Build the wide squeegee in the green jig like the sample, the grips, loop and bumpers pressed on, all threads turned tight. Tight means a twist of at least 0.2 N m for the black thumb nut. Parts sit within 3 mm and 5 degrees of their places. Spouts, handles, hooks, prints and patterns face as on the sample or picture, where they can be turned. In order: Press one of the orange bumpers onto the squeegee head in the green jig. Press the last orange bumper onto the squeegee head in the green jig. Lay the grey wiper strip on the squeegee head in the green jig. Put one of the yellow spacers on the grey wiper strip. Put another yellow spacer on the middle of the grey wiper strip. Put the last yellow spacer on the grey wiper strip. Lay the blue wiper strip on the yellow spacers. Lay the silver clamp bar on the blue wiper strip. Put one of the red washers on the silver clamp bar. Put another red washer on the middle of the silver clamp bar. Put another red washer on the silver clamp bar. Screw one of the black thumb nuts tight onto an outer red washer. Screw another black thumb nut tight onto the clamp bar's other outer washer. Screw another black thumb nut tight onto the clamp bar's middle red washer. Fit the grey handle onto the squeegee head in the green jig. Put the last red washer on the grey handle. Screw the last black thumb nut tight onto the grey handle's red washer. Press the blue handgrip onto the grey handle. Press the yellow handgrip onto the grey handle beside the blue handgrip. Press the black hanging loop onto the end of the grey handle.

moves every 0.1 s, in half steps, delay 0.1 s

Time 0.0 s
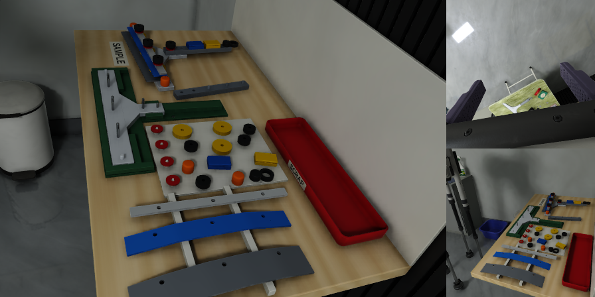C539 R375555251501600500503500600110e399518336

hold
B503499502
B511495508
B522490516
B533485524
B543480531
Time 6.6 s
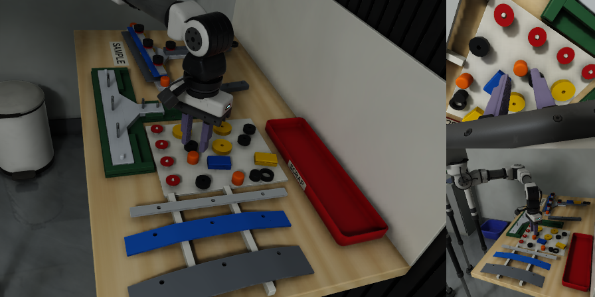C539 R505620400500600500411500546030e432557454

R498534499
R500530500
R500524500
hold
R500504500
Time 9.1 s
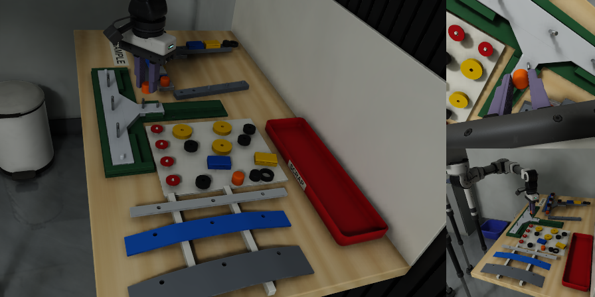C539 R472612438500600499411500546022e388553464

R417500601e399506481
R417498601
R424500595
R431502585
R446500566
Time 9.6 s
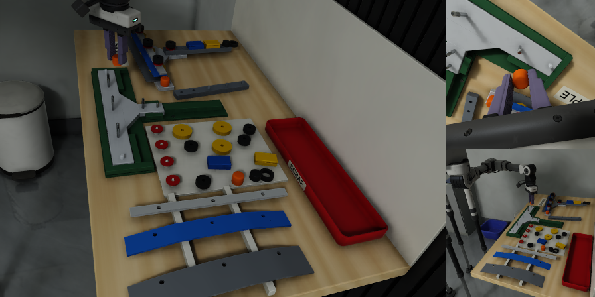C539 R450612465500600500411500546022e361553459

R465500543
R484500521
hold
hold
hold
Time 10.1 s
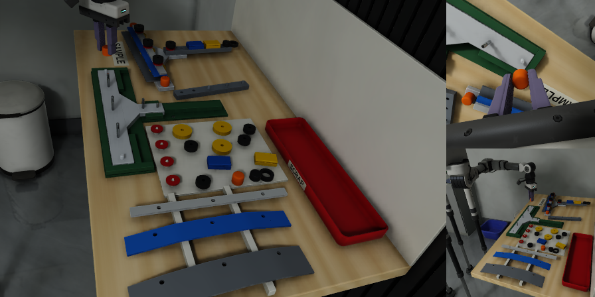C539 R443612473500600500411500546022e354553456

R498514499
R496528498
R495540498
R496546498
R498540499
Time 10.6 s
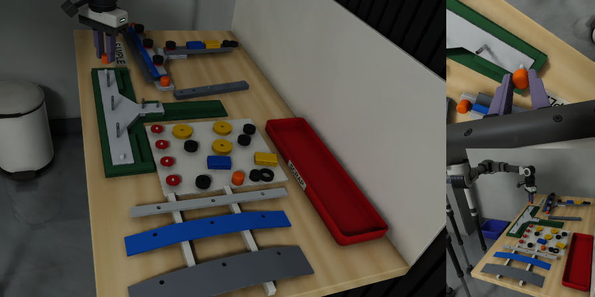C539 R442619473500600500411500546022e354555456

R500528500
R500520500
R500518500
hold
hold
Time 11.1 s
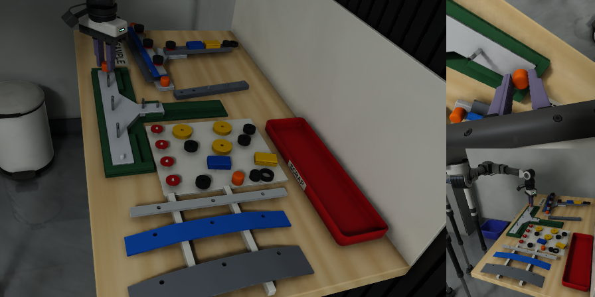C539 R442623473500600501411500546022e354558456

R500508500
R500498500
R500496500
hold
hold
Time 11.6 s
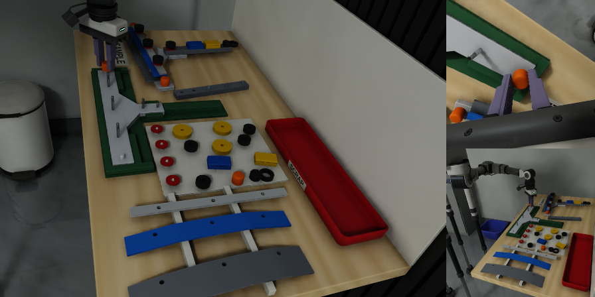C539 R442623473500600500411500546022e354558456

hold
hold
R500502500
R500506500
R500506500
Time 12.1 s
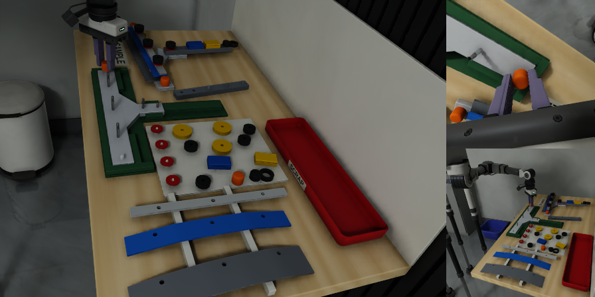C539 R442623473500600500411500546022e354557456

R500506500
R500508500
hold
hold
hold
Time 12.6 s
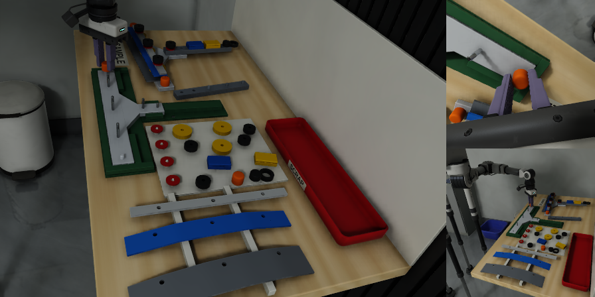C539 R442623473500600500411500546022e354558456

hold
R498506499
R499506502
R502506501
hold
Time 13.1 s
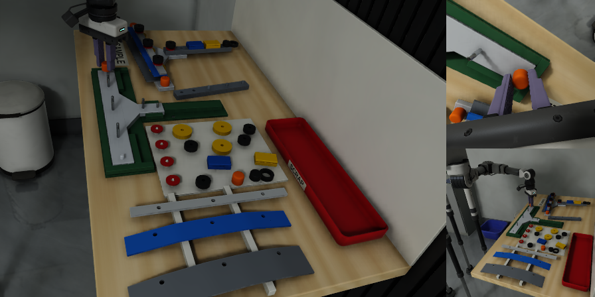C539 R442623473500600500411500546022e354558455

R503508499
R502508496
R500506496
hold
R499508497
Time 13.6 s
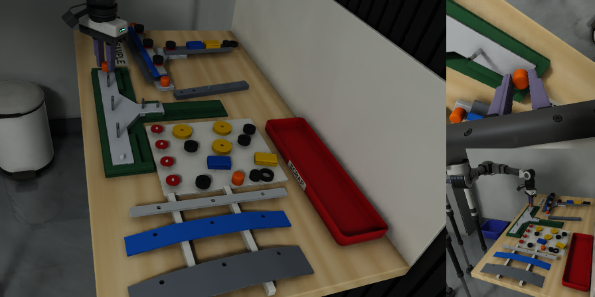C539 R442623472500600501411499546022e354557456

R496508498
hold
R496506500
R499502502
R502502501
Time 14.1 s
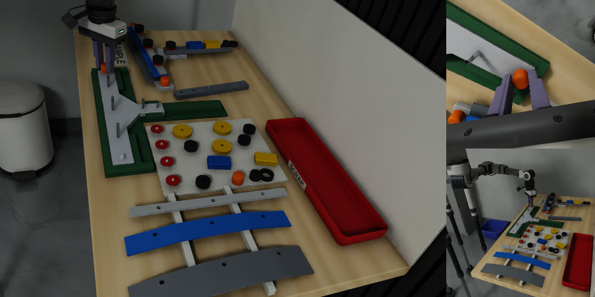C539 R442624472500600500411500546022e353558455

R502504501
R500506500
R500506500
R500506500
R500508500
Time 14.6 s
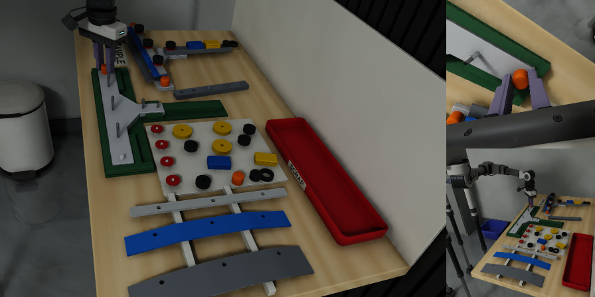C539 R442625472500600500411500546022e353558455

R500508500
R500508500
hold
hold
R500506500
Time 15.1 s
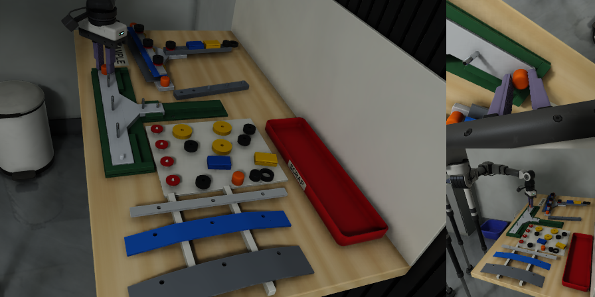C539 R442625472500600500411500546022e353558455

hold
hold
R500500500
hold
hold
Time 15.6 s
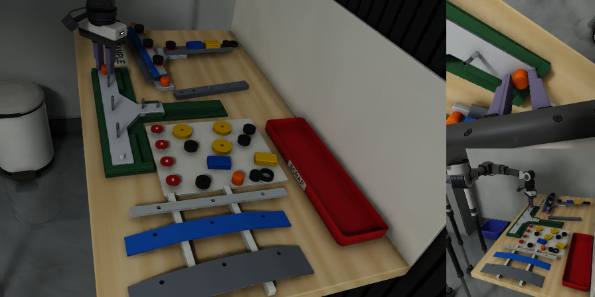C539 R442625472500600500411500546022e353558455

hold
hold
hold
R500498500
hold
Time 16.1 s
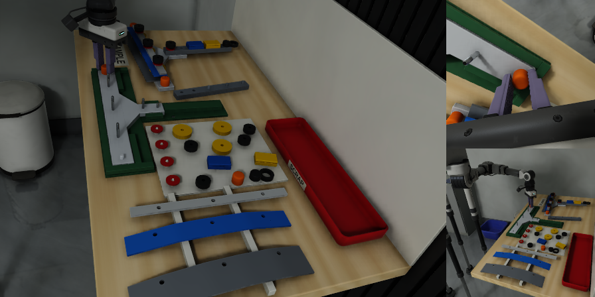C539 R442625472500600500411500546022e353558455

hold
hold
R500500500500500500511
hold
hold
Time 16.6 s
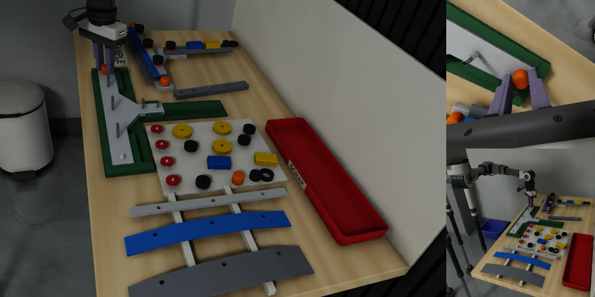C539 R442625472500600500411499546022e353558455

hold
hold
hold
hold
hold
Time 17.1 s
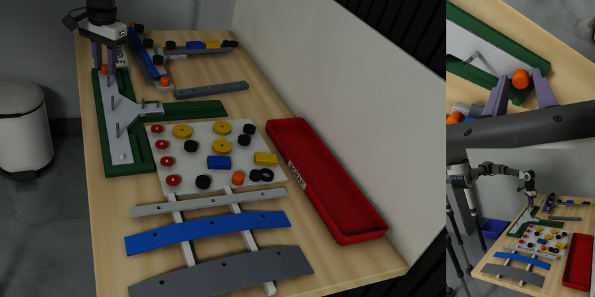C539 R442625472500600500411500546033e353558455

R500478500
R503454497
R517438481
R537436462500500500503
R563460438
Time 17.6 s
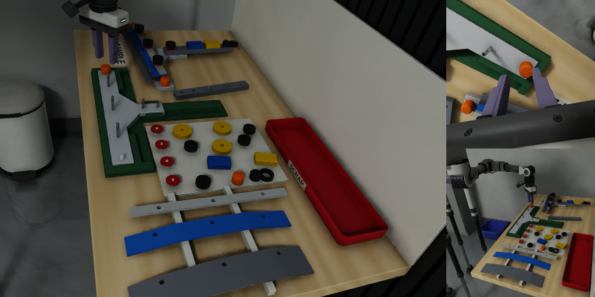C539 R445615470500600501411500546033e354554456

R581488418
R589500411
R590502409498500499500e601510524
R590502409
R590504409
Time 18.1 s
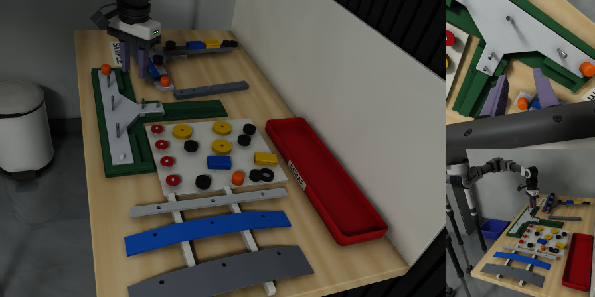C539 R467612447500600500411500546036e375551463

R591504411
R591502411
R589502411499500502500
R589502411
R591502411
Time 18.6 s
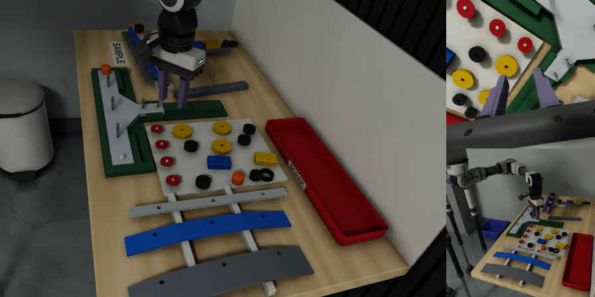C539 R492612423499600500411499546036e407552463

R591502410
R591502410e612510452
R589504411
R584512417
R574518428
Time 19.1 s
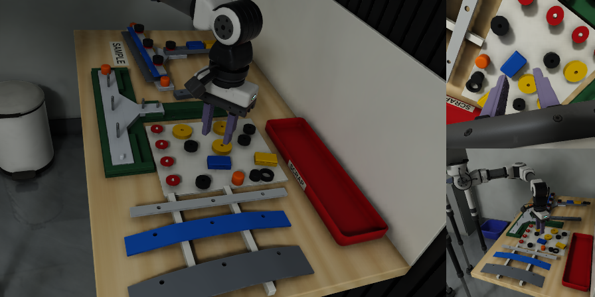C539 R517613398499600500411499546036e439553450

R552526449
R531526470
R514516489
R503506497
hold
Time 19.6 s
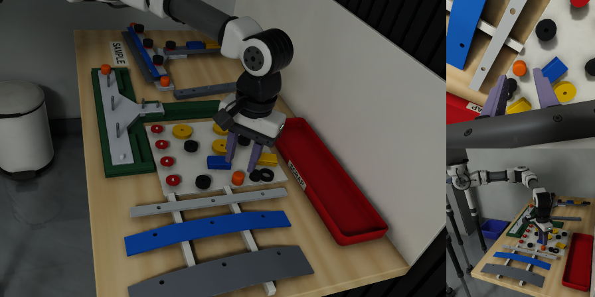C539 R527618388500600500411500546036e453555440

hold
R502512501
R504524500
R504534500
R503536499
